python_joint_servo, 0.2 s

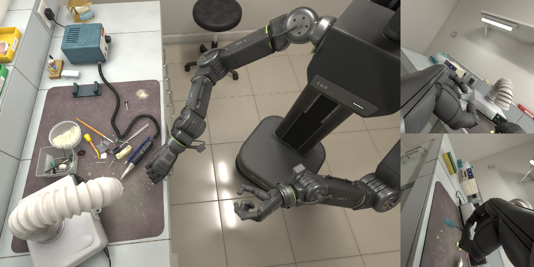R joints 35 44 -32 97 16 -50 9, 655 -310 59, 50 -35 -79, 85 39 36, 0, tips 15 34 90, 17 42 92, 6 37 57, -8 35 51, -18 34 46. L joints 32 13 -43 105 -4 -31 110, 579 -78 171, 35 -93 -11, -92 -32 -21, 11, tips 14 -22 90, 15 -55 91, 5 -36 62, -8 -34 55, -18 -33 50. Torso joints 613. Camera 720 -81 753, -35 -27 -90, -63 78 1
right.servo_j([0.610, 0.768, -0.561, 1.691, 0.274, -0.866, 0.156])
right.gripper.move(0.000)
right.move_thumb(0.015, 0.034, 0.090)
right.move_index(0.017, 0.042, 0.092)
right.move_middle(0.006, 0.037, 0.057)
right.move_ring(-0.008, 0.035, 0.051)
right.move_little(-0.018, 0.034, 0.046)
left.servo_j([0.560, 0.223, -0.744, 1.834, -0.067, -0.546, 1.913])
left.gripper.move(0.011)
left.move_thumb(0.014, -0.022, 0.090)
left.move_index(0.015, -0.055, 0.091)
left.move_middle(0.005, -0.036, 0.062)
left.move_ring(-0.008, -0.034, 0.055)
left.move_little(-0.018, -0.033, 0.050)
torso.move(0.613)

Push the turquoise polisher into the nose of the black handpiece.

right.servo_j([0.490, 0.733, -0.462, 1.816, -0.005, -0.839, 0.317])
right.move_thumb(0.015, 0.036, 0.089)
right.move_index(0.017, 0.038, 0.089)
right.move_middle(0.006, 0.037, 0.056)
right.move_ring(-0.008, 0.035, 0.050)
right.move_little(-0.018, 0.034, 0.045)
left.servo_j([0.767, 0.136, -0.893, 1.525, -0.024, -0.436, 1.798])
left.move_thumb(0.014, -0.023, 0.089)
left.move_index(0.015, -0.053, 0.090)
left.move_middle(0.005, -0.037, 0.063)
left.move_ring(-0.008, -0.033, 0.055)
left.move_little(-0.017, -0.033, 0.049)
